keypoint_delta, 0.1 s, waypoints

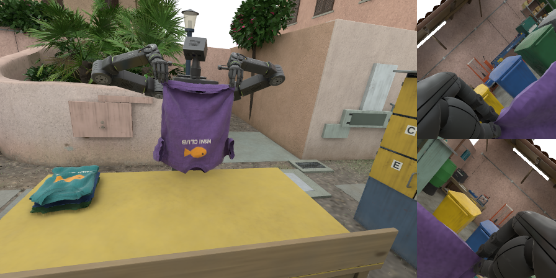R -184 60 905, 21 89 -41, 40 -46 -79, 0, tips 12 33 104, 19 43 106, 2 41 105, -11 38 102, -23 40 92. L 113 60 969, -3 89 -46, 4 46 89, 0, tips 13 -30 105, 19 -42 105, 7 -42 106, -11 -38 102, -23 -40 92. Base. Camera 1329, 2 32 95, 100 -7 0

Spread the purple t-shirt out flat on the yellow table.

R499494501501500500501500500t506535479i496478488m502491495r500500500l500501500 L500495502499501503499497495t504469484i496518491m497509495r500500500l500501500 B500500500
